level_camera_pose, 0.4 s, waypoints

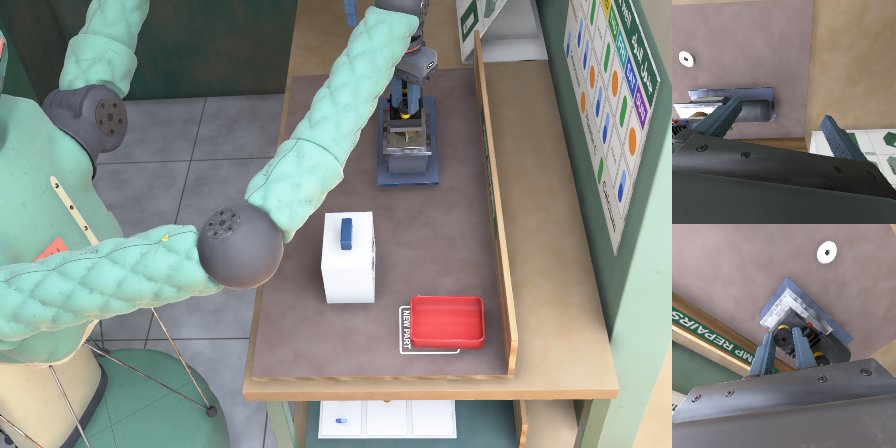R 39 933 1155, 0 100 1, -77 -1 64, 25. L -32 888 1423, 0 100 0, 31 0 95, 110. Camera 1125, -7 73 68, 100 9 0
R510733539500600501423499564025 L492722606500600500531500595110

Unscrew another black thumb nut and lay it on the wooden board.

R510733539500600501423499564037
